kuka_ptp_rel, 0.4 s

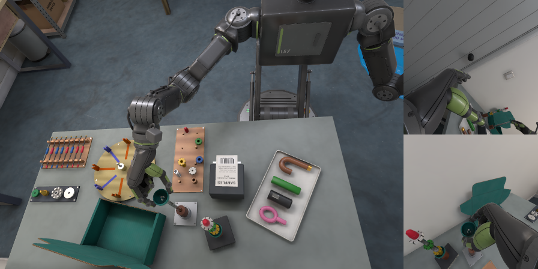R joints 80 35 -23 62 36 -84 58, 691 -389 290, 44 43 -78, 69 -72 -1, 23, tips 15 20 125, 15 71 126, 6 45 64, -10 41 57, -22 42 52. L joints 17 26 56 127 85 -89 76, 380 365 286, 48 -87 8, -88 -47 12, 96, tips 15 12 123, 21 -106 124, 4 -106 125, -13 -107 122, -28 -104 102. Torso joints 270. Base. Camera 798 -166 878, -43 -20 -88, -12 98 -17

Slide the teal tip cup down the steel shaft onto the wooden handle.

R: PTP_REL {A1 -6.54, A2 1.37, A3 1.34, A4 4.27, A5 0.23, A6 2.45, A7 1.42}
R: GRIP(7.8)
